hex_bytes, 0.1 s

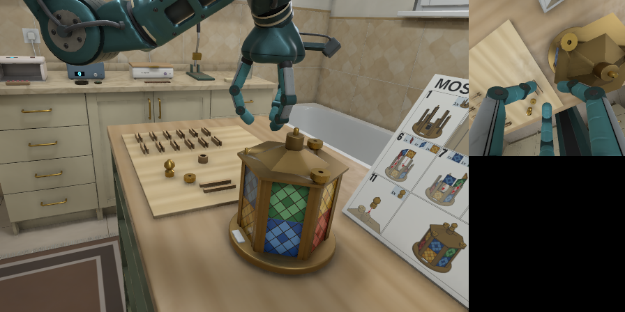R 65 144 520, 1 100 0, -57 0 -82, 41, tips 0 -29 152, 25 14 152, -25 14 152. Base. Camera 324, 3 39 92, 100 -7 0

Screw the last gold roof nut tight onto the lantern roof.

6C282189D7FF8017ADB91800800800800800800800800800800800800
